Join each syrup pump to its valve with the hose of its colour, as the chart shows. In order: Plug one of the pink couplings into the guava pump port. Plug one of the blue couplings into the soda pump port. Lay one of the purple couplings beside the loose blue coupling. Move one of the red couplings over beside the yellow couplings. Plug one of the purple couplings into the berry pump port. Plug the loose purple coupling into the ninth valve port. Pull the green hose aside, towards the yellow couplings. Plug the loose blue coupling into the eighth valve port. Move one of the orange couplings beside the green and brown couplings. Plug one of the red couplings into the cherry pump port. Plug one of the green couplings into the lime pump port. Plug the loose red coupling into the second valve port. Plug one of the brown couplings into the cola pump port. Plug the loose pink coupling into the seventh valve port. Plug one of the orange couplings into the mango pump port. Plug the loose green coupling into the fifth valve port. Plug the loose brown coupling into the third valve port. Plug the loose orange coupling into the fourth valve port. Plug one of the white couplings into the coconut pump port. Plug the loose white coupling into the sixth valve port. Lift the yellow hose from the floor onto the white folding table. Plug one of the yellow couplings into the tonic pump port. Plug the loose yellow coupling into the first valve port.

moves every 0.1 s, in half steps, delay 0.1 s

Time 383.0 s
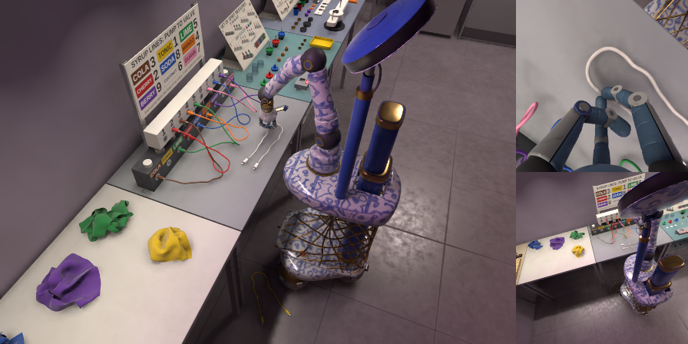C548 R515826623507597525472526407014t500528600i508503644m492503644e555705577

R522512556t500500502
R516512545503498500500
R511512532
R506510522500498500500
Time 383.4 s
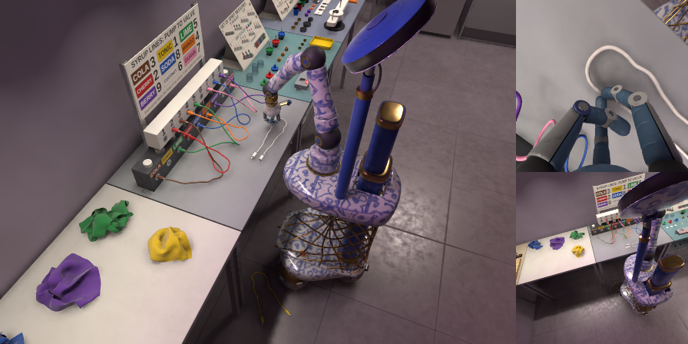C548 R518828633507597525474526407014t500528602i508503644m492503644e555706581

R506506514500498500500t500500499
Rt500500498
R501500501
hold
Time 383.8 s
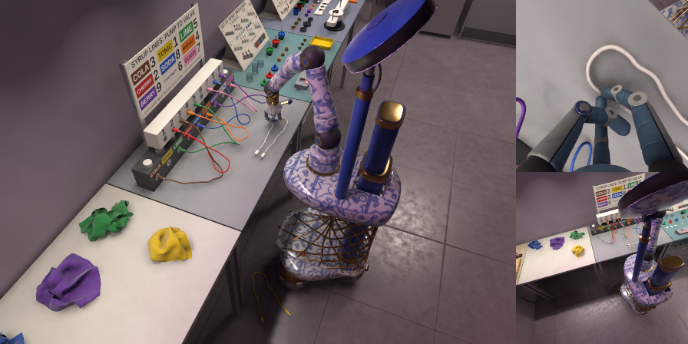C548 R520829636507597525475526407014t500528601i508503644m492503644e554707583

hold
Rt500500501i507506502m493506502
Rt500500502
Rm493505502
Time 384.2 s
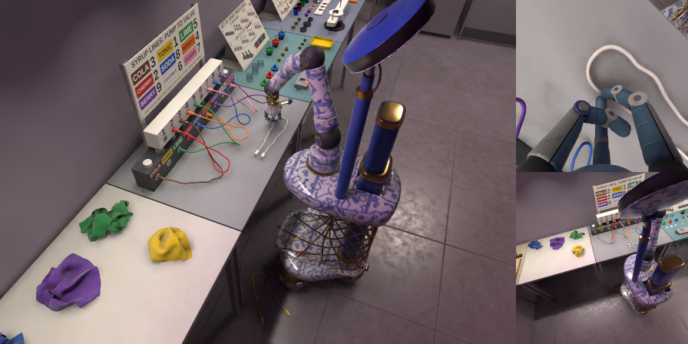C548 R520829636507597525475526407015t500528600i509504645m492503645e554708583

hold
hold
Rt500500498
hold
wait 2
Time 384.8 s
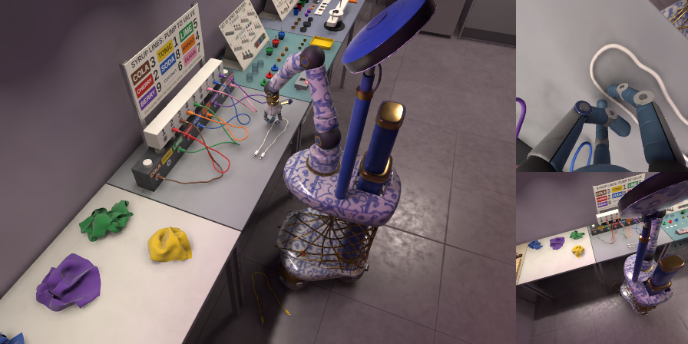C548 R520829636507596525475526407026t500528600i515509646m485508647e554707583

hold
R500490500t500500501
R500480500t500500502
R499468499500504500500
R498458496500510500500
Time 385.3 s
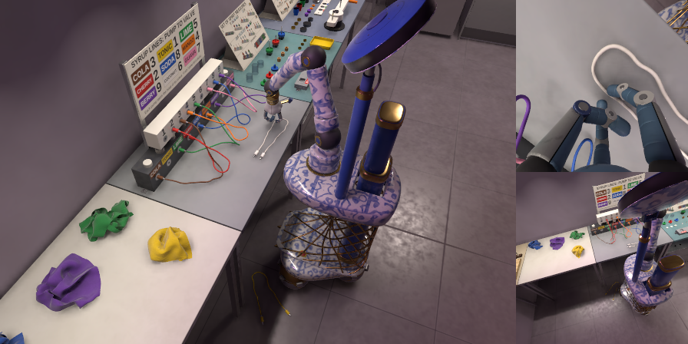C548 R520825636507596525474526407026t500528602i515509646m485508647e556706581

R497450489503520500500
R495450482504534498500
R491458475504552498500
R489468468504566496500
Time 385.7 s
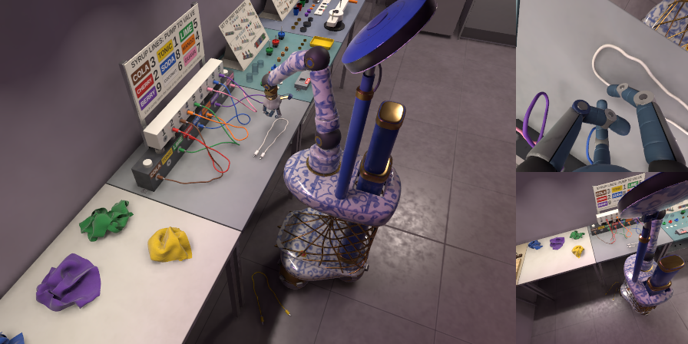C548 R519816633512596526458528414026t500528602i515509646m485508647e558704576

R489480462505578494500
R486488459505586494500
R483494457504590493500
R484496455503590491500
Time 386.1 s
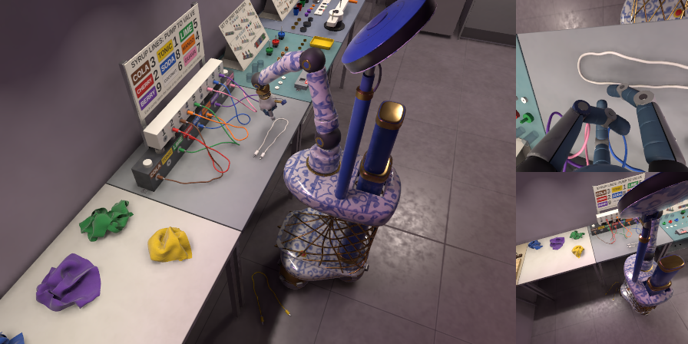C548 R517812625528594518419533452026t500528602i515509646m485508647e553705575

R483496457500590492500e468518525
R483494457500590492500
R484494458498590493500
R483494457497590492500
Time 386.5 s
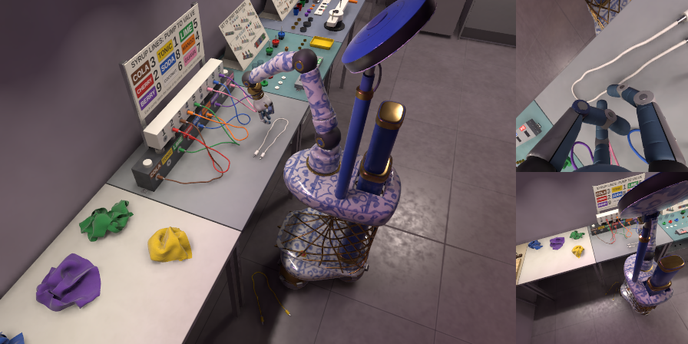C548 R513811615538592496408538510026t500528602i515509646m485508647e547708579

R483494457496590493500
R483494460496588493500
R483492460494590495500
R483490460493592496500
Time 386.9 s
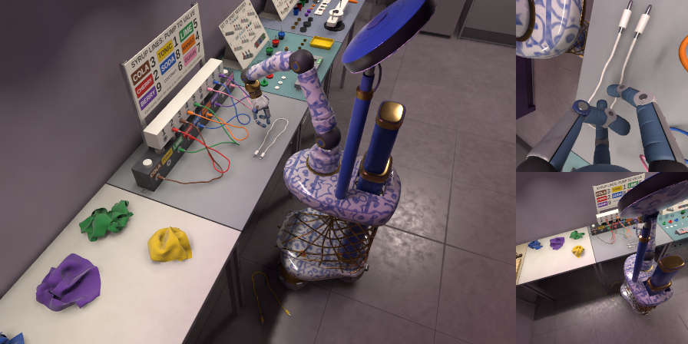C548 R509809605532590471435544562026t500528602i515509646m485508647e544710581

R484492461491590497500
R484492461490590499500
R486494459490590499500
R486496462492586500500
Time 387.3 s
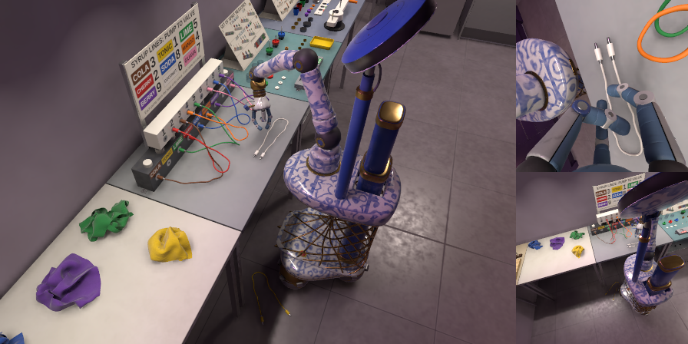C548 R505808596508587452486549586026t500528602i515509646m485508647e547708579

R487506466493578502500
R491518472494564503500
R494532480496548504500
R495542485497534503500
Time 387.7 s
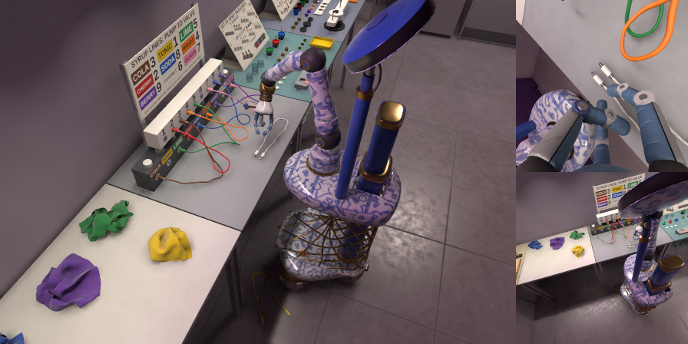C548 R502810589482584450529554579026t500528602i515509646m485508647e554704574

R497550489499518501500
R497552492501508501500
R497546494
R497534494
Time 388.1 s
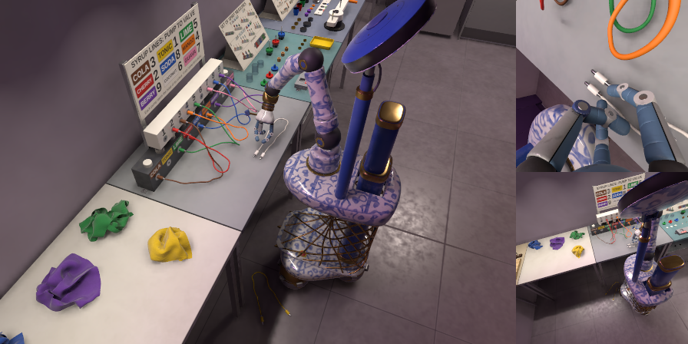C548 R501820587475584452538555574026t500528602i515509646m485508647e552706577

R498522496500500500500
R500514497
hold
R500502500
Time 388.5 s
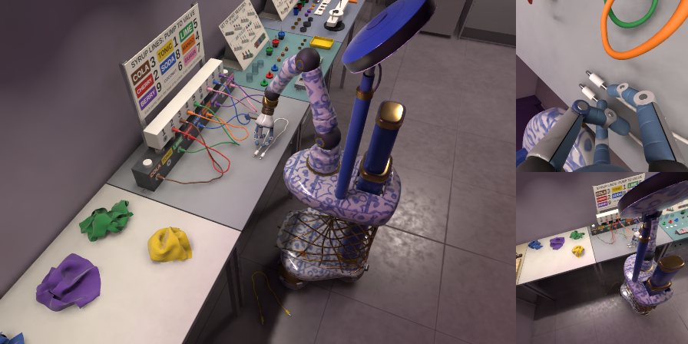C548 R500825586475584452538555574026t500528602i515509646m485508647e549708580

hold
hold
R497502494
R495508490500502500500
